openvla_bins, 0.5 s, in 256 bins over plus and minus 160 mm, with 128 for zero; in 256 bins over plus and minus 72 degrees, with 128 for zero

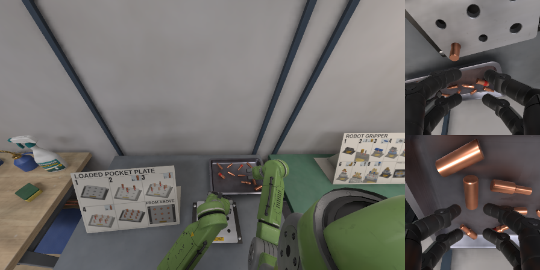R 297 228 834, -3 34 94, -100 4 -4, 27, tips 18 -21 146, 18 22 147, -18 21 147, -18 -21 147. L 79 294 651, 21 23 95, -93 -25 27, 27, tips 18 22 146, 18 -22 146, -18 -21 147, -18 21 147. Base. Camera 780, 0 -73 -68

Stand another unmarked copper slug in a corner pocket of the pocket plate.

127 136 137 128 128 128 35 128 131 128 128 123 128 128 124 128 128 132 128 128 128 128 128 128 128 55 128 128 128 128 128 128 128 128 128 128 128 128 128 128 128
